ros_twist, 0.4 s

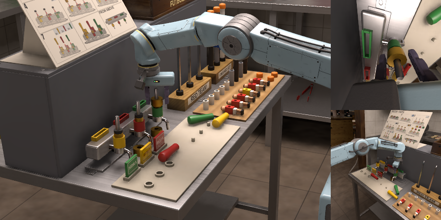R 770 -111 109, 0 0 -100, -91 -41 0, 46. Base. Camera 8 1260 741, 42 -82 -39, -89 -44 -4

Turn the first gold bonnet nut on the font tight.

twist: {linear: {x: -0.032, y: 0.026, z: 0.001}, angular: {x: 0.00, y: 0.01, z: 2.08}}
gripper: {position: 0.046}
cmd_vel: {linear: {x: 0.000, y: 0.000}, angular: {z: 0.000}}
